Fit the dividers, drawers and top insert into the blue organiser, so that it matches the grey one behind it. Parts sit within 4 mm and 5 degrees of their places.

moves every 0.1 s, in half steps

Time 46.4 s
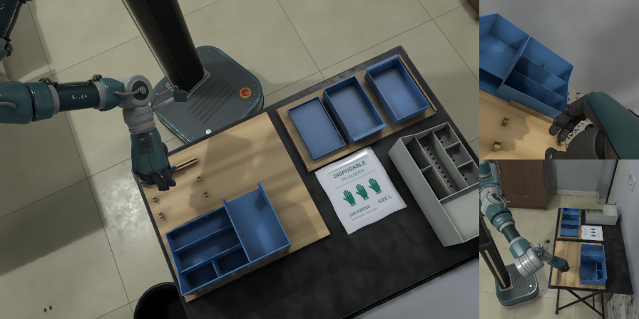C572 R433729314507595469521468408015t515532625i523562626m507562626r490540566l479539559e373633326

R479510543501470512500e466492516
R486504531500480509500
R491502520500488504500
hold
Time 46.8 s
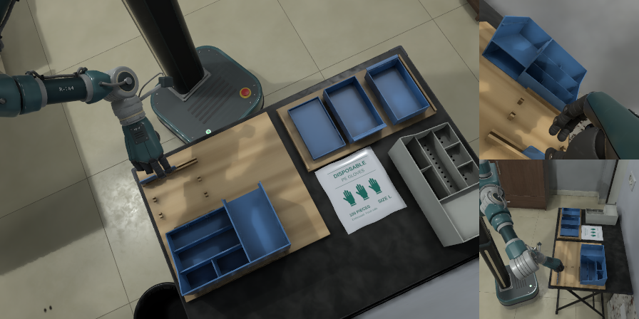C572 R429730321506595470539470413015t515532625i523562626m507562626r490540566l479539559e368632328

hold
hold
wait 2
R502500501
hold
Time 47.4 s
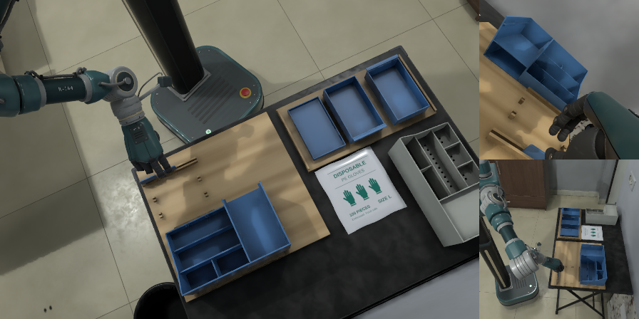C572 R429731321506595471539471413015t515532625i523562626m507562626r490540566l479539559e368632328

hold
hold
R499504502504498500500
R500510500509498500500
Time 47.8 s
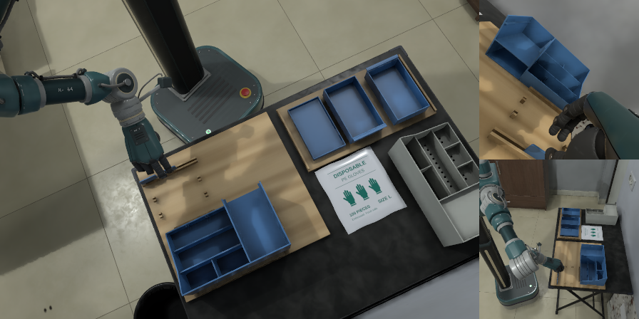C572 R429732321506596473540473412015t515532625i523562626m507562626r490540566l479539559e368632328

R500516500512500502500
R500520500517500502500
R500524500519498503500
R500526500517498502500t500504500i500496500m500496500
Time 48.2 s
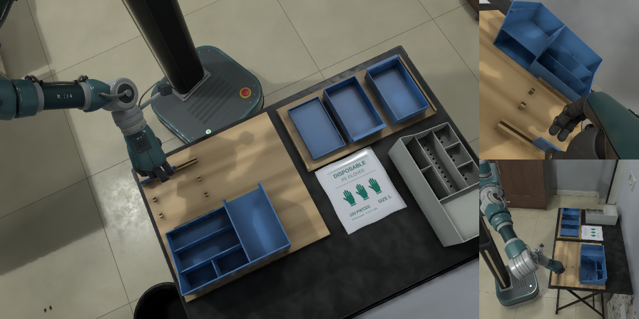C572 R429736321505599484540483410015t515532625i523562626m507562626r490540566l479539559e368631328

R500524500511500501500t500506500i500494500m500494500
R501520503504500500500t500506500i500494500m500494500
R501512503t499506500i500493500m500494500
R499504502t499506500i500494500m500494500
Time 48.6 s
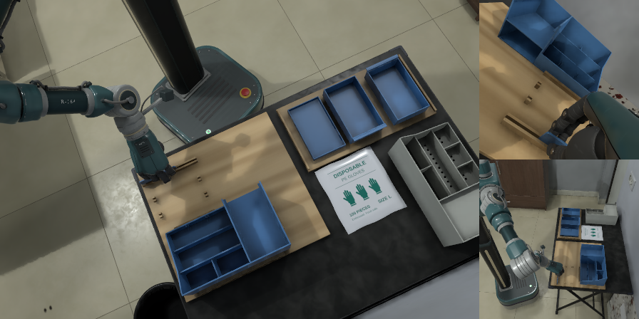C572 R429740321504599489541488409001t515538625i524554626m507554626r490540566l479539559e369632327

R499500502500500500500t500502499i500498499m500498499
Rt501507497i499497498m499498498r500500499
Rt501511495i499495497m499496497r500500497l500500497
Rt502515494i499496497m499495497
